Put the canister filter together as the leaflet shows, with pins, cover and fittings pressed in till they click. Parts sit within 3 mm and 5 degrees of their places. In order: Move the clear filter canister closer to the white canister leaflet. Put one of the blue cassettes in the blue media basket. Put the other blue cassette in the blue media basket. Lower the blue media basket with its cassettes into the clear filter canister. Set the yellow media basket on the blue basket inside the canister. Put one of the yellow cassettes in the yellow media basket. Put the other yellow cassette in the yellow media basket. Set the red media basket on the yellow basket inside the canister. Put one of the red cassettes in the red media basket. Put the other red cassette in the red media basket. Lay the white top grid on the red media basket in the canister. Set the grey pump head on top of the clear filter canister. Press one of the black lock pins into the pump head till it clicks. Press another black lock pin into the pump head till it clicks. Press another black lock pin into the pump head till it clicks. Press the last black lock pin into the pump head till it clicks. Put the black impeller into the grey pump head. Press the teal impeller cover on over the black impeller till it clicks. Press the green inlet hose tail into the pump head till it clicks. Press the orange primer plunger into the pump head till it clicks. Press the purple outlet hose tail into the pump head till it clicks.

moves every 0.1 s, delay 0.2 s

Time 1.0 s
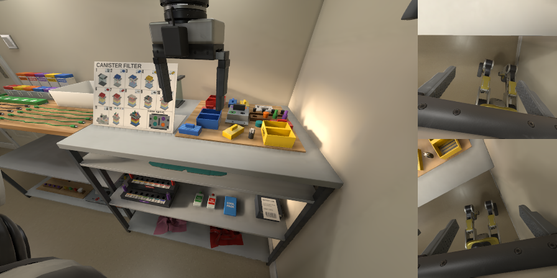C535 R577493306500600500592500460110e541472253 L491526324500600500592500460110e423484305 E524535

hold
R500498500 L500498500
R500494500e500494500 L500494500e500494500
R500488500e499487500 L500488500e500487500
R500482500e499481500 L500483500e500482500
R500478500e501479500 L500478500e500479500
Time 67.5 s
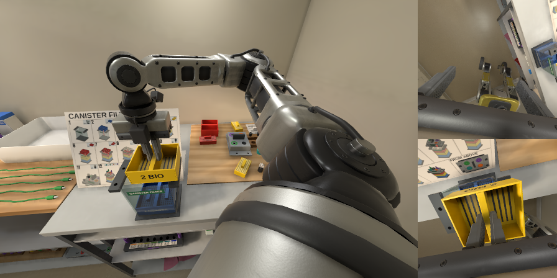C538 R463569322499600499600501509011e528521353 L409524243500600500558500581110e413483172 E446538

R493500500
R488501499
R484501499
R485501499
R489502499501500500500
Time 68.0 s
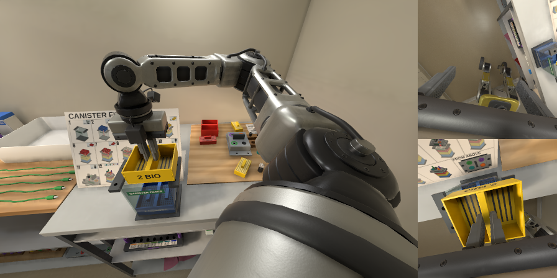C538 R459569322500600499600500509011e524521352 L409524243500600500558500581110e413483172 E446538

R495505499
R499509500
R500514500
R500518500
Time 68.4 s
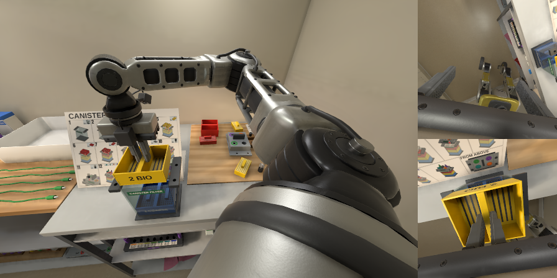C538 R455571321500600500600500509011e521522352 L409524243500600500558500581110e413483172 E446538

R500525500
R500531500e500509501
R501535500
R500536500
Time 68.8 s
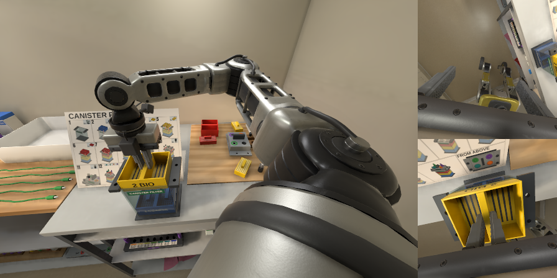C538 R455581321500600500600500509011e520526353 L409524243500600500558500581110e413483172 E446538

R500535500
R500530500
R500521500
R500512500
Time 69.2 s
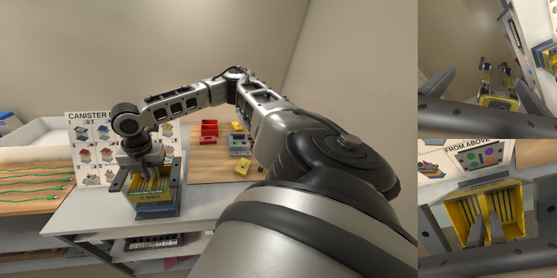C538 R456596321500600500600500509011e520532353 L409524243500600500558500581110e413483172 E446538

R500505500
hold
hold
R500500500500500499511
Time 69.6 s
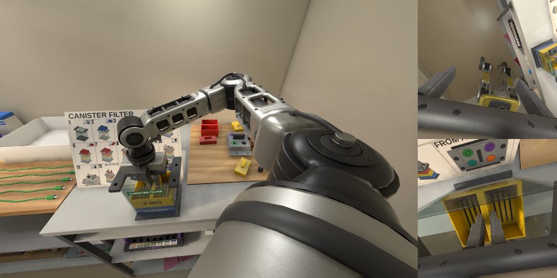C538 R455601321499600500600501509011e519534353 L409524243500600500558500581110e413483172 E446538

hold
hold
hold
R500496500
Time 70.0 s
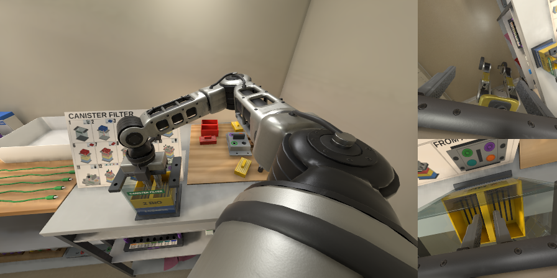C538 R456601321500600500600500509022e519534353 L409524243500600500558500581110e413483172 E446538

R500490500
R500478500
R500464500e503482500
R501453501
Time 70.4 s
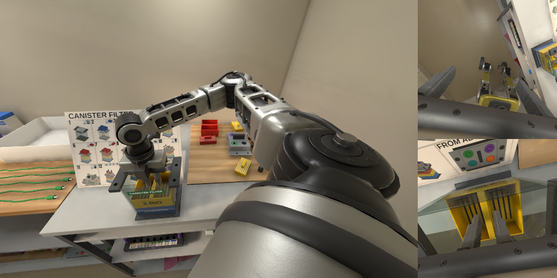C538 R455596321500600500600500509022e520532353 L409524243500600500558500581110e413483172 E446538

R503445502
R511448506500501500500
R522460513500502500500
R535476521500502500500
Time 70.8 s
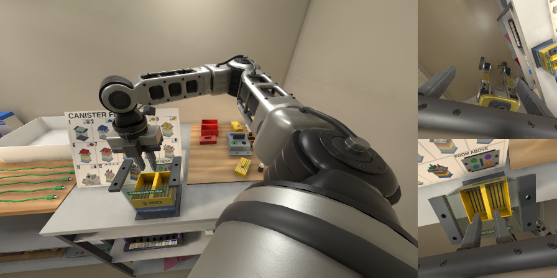C538 R458574323500600500600500508022e523523353 L409524243500600500558500581110e414483172 E446538

R546491527500503500500
R551502530500503500500e561509494
R552508531500503499500
R552508532500503499500
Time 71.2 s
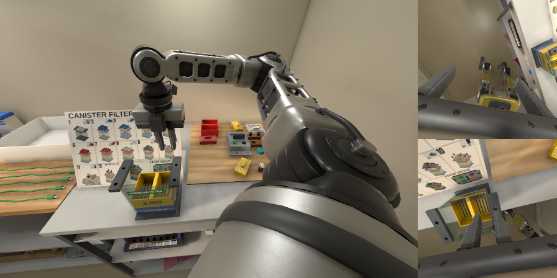C538 R479569335499600500600501504022e546524352 L409524243500600500558500581110e413483172 E446538

R552505532500503499500
R547498529500502500500
R538491524500502500500
R526491518500502499500
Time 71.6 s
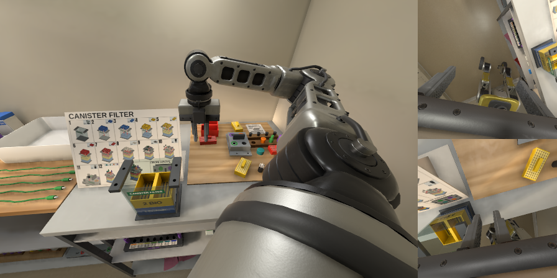C538 R499570347499600500600501500022e569531343 L409524243500600500558500581110e413483172 E446538

R515496511
R507500505
R502501502
hold
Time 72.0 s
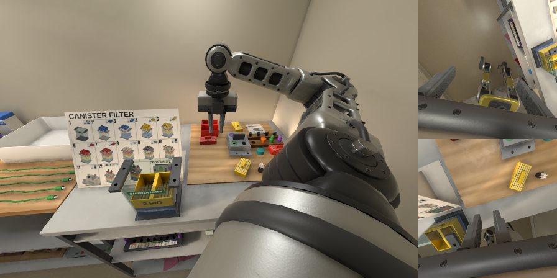C538 R507568353500600500600500499022e575533339 L409524243500600500558500581110e413483172 E446538

hold
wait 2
B500500502
B500500509
B499500519
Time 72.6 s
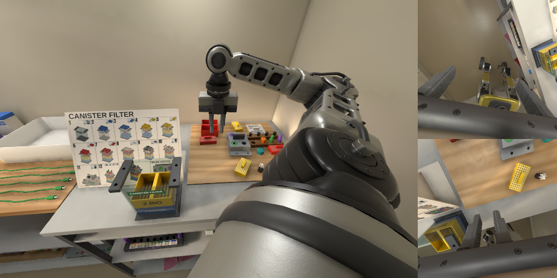C538 R507568353500600500600500499022e575532339 L409524243500600500558500581110e413483172 E446538

B498500530
R499499500 L500500499 B498500539
B497500547
R499500500 B497500555
